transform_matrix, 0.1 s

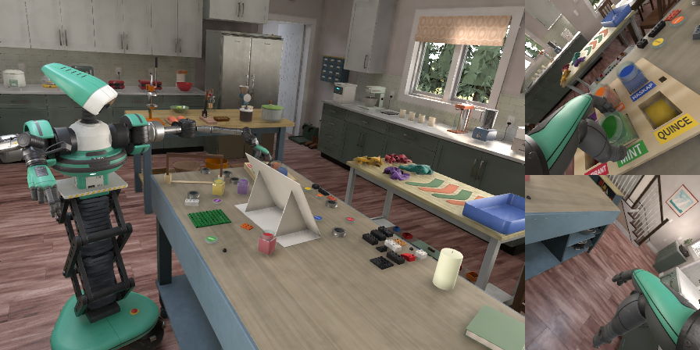R 439 -271 191, 0 0 -100, 100 -1 0, 96, tips 15 -12 123, 23 106 124, 6 106 125, -10 40 66, -21 39 60. L 203 888 68, -2 1 -100, -40 -92 0, 63, tips 14 -7 125, 24 -85 126, 6 -85 126, -10 -42 57, -22 -42 52. Base. Camera 1725 -525 770, -69 64 -34, 66 75 8
right matrix: 0.008 1.000 -0.004 0.439 1.000 -0.008 0.000 -0.271 0.000 -0.004 -1.000 0.191; gripper: 0.096; thumb: 0.015 -0.012 0.123; index: 0.023 0.106 0.124; middle: 0.006 0.106 0.125; ring: -0.010 0.040 0.066; little: -0.021 0.039 0.060
left matrix: 0.917 -0.398 -0.022 0.203 -0.398 -0.917 0.007 0.888 -0.023 0.003 -1.000 0.068; gripper: 0.063; thumb: 0.014 -0.007 0.125; index: 0.024 -0.085 0.126; middle: 0.006 -0.085 0.126; ring: -0.010 -0.042 0.057; little: -0.022 -0.042 0.052
base: 0.000 0.000 0.000

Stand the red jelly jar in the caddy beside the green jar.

right ring: -0.010 0.040 0.067
left matrix: 0.917 -0.398 -0.022 0.203 -0.398 -0.917 0.007 0.888 -0.022 0.003 -1.000 0.068; gripper: 0.065; thumb: 0.015 -0.007 0.125; index: 0.024 -0.086 0.126; middle: 0.006 -0.086 0.126; ring: -0.010 -0.041 0.061; little: -0.021 -0.040 0.058
